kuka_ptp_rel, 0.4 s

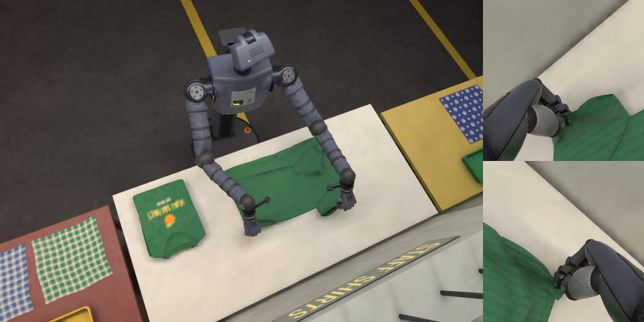R joints 54 6 -35 61 19 -72 21, 718 -88 46, -1 0 -100, 99 12 -1, 0, tips 15 36 125, 21 50 125, 3 49 125, -12 47 122, -28 49 109. L joints 54 28 -19 58 29 -71 7, 724 383 76, -1 0 -100, -99 -12 1, 0, tips 13 -40 124, 20 -50 125, 4 -50 125, -12 -47 122, -27 -49 109. Torso joints 657. Base. Camera 865 -364 1584, -31 19 -93, 27 96 11

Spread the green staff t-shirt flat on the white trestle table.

R: PTP_REL {A1 -1.50, A2 1.65, A3 0.36, A4 6.70, A5 0.08, A6 -4.41, A7 1.13}
R: GRIP(0.3)
L: PTP_REL {A1 -3.99, A2 3.44, A3 1.72, A4 12.87, A5 1.10, A6 -7.70, A7 3.75}
